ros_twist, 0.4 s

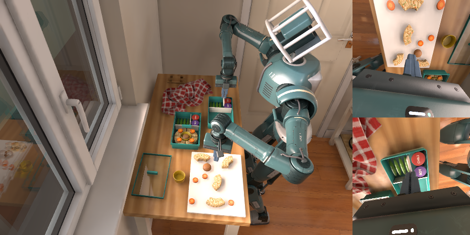R 315 -88 90, 1 3 -100, -100 0 -1, 3. L 365 398 152, 1 0 -100, 98 -20 1, 0. Base. Camera 438 1136 1099, 9 -71 -70, -100 -10 -3

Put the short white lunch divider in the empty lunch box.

right_twist: {linear: {x: 0.001, y: -0.007, z: -0.015}, angular: {x: 0.03, y: -0.02, z: 0.00}}
right_gripper: {position: 0.000}
left_twist: {linear: {x: 0.000, y: 0.000, z: 0.000}, angular: {x: 0.00, y: 0.00, z: 0.00}}
left_gripper: {position: 0.000}
cmd_vel: {linear: {x: 0.000, y: 0.000}, angular: {z: 0.000}}
